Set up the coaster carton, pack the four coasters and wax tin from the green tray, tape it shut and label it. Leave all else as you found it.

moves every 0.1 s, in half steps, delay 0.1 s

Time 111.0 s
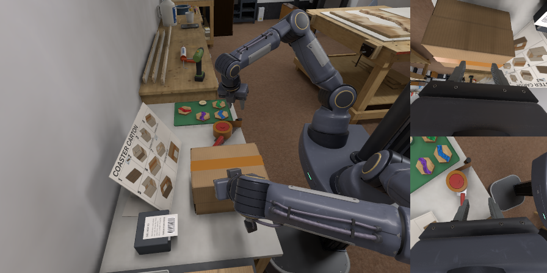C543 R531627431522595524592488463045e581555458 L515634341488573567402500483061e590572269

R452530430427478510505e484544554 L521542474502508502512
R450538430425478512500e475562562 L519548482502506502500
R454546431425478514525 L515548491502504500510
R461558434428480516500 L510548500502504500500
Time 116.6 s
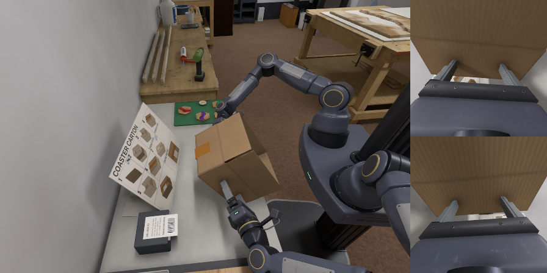C543 R514652394489514402444418495100e575605492 L519652346472513595557582505100e589598258

R507524484523516449500 L503524514486484446500
R505530485525514448500 L505530515485486444500
R505536485525512448500 L503536516483488444500
R505540485527510448500 L503540516481492444500
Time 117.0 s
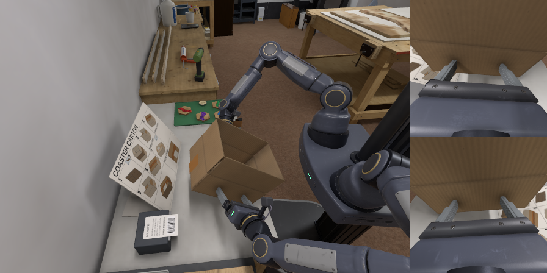C543 R514659394486536408415447493100e574591486 L519659346470536588585552507100e586585264

R505544485527508448500 L503546516481494444500
R505550485527506448500 L503552516481496444500
R505554485527504450500 L503556516482498446500
R505550483520502464500 L503550518489500461500
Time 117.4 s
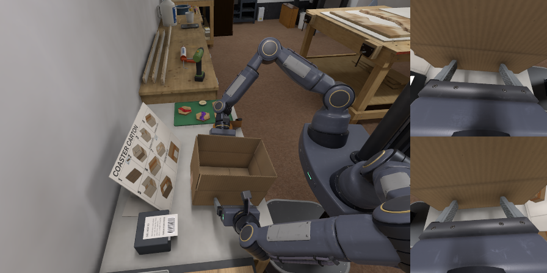C543 R514670395498558419402485492100e567582471 L519670345485559580599515508100e575575278

R505540483510500478500 L505540517494500477500
R505526483504500489500 L505526517498500488500
R505514483 L504512520
L504504520
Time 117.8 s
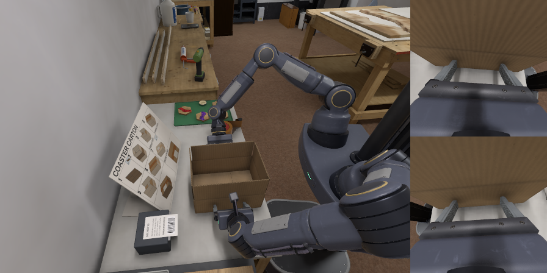C543 R514678395507565425400500491100e562584461 L519678345494565575600500509100e567577285

R505500483 L503498518
R504496487 L503496514
R504496491 L504496509
R502496500 L504496501
R502498510 L505498493
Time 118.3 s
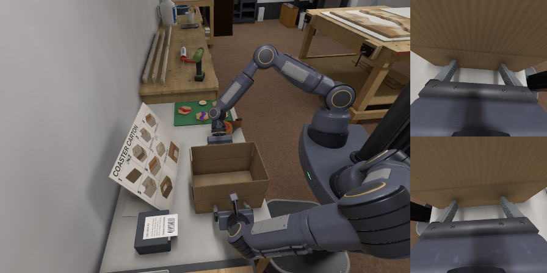C543 R515679395507565424400500491100e561584461 L519679345494565576600500509100e567577285

R501498514 L502498487
R500498512 L502498487
hold
R501498504
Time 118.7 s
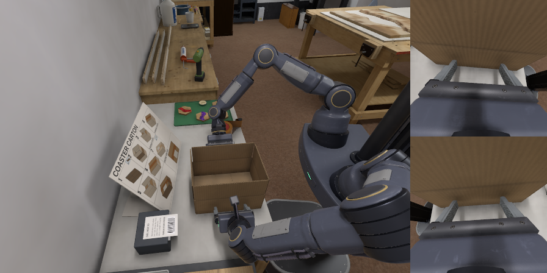C543 R515678397506564424400500492100e562585463 L519678343494564576600499508100e568578284

hold
hold
R501494508 L503488485
R501488516 L505474464
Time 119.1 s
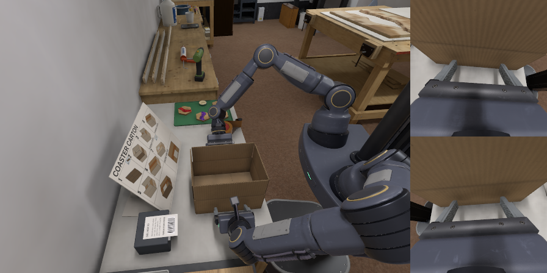C543 R514678397506564424400500492100e562585463 L519678343494564576600499508100e568578284

R500486522 L510452443495504505500
R501484524 L514430432490512512500
R501476528501496504500 L516412442484520521500
R502468532503494506500 L518400454475528529500
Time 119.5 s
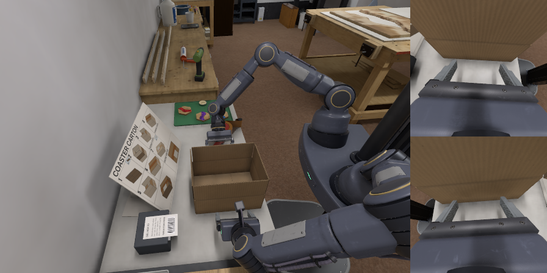C543 R514676401506564424400500492100e563583464 L521669332494567574600504505100e575569283

R501462536505494507500 L522400467471534532500
R503460536505494507500 L523408473469536530495
R504456532506490511500 L526422475469538530500
R505452528507488515500 L528438478469540528490
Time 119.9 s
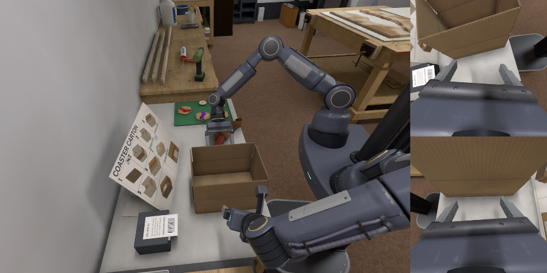C543 R514668409506567426401495487100e567577466 L525648323493579560594525478100e590552289

R504448524509486517500 L531454482468540524500
R506448519511484516500 L534466485470540522495
R506446519512484518500 L536474485468542522500
R508446519512484520500 L538482487467542520490
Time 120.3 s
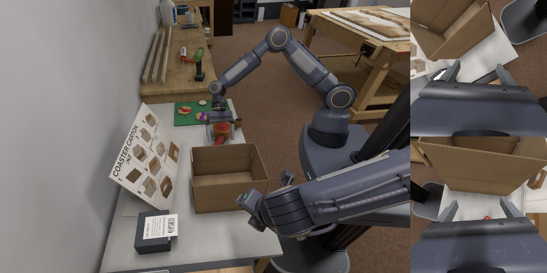C543 R515657414506573432404485476100e573568466 L531637318492590542576533444085e603543295

R508446519512484520500 L539488489467542518500
R507448517512484518500 L539490489467542518495
R505450515509486517500 L537492489467542518500
R505454515509486515500 L537494491467542518495
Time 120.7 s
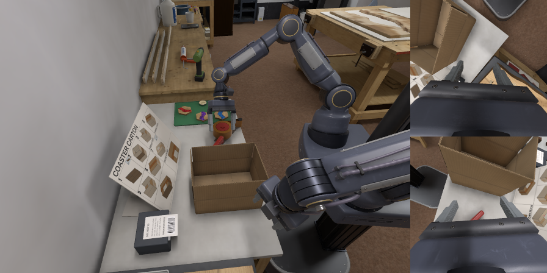C543 R516646418502579439411474463100e581559465 L539634315487597522548525416070e615538300

R505464513508488513500 L537494491467542518500
R503472507506492509500 L535494491468538516495
R503476506506494509500 L528494495476530513500
R503478506503494507500 L518496497485520509500
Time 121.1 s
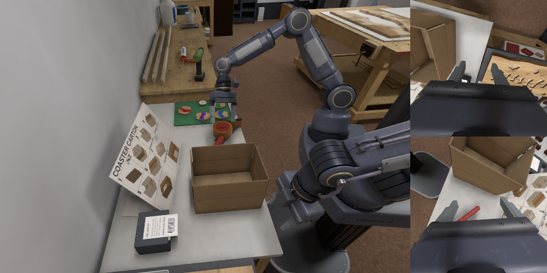C543 R516638421499583444417468454100e586554464 L547633313478597503517507402060e627536305

R505488503503496504500 L510498498493508503500
R502496502 L504498499498502500500
hold
hold
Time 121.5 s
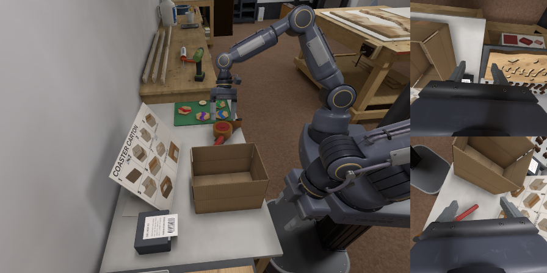C543 R517635421498584446420466450100e588552464 L549633313474597498507500400060e631535306

B501499501
B504492505
B511480514
B518468523
